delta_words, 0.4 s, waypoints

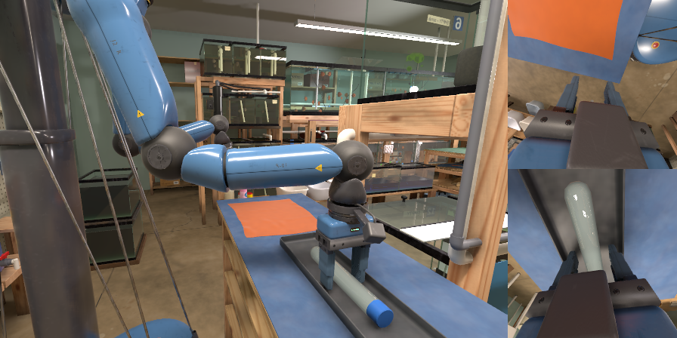R 170 292 426, 1 100 0, 96 -1 28, 59. L -88 232 953, 20 98 5, -95 20 -25, 50. Base. Camera 314, 0 19 98, 100 0 0

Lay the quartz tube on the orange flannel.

R left 1 down 1 away 1 tipaway 0 close 31 L right 0 B500500500
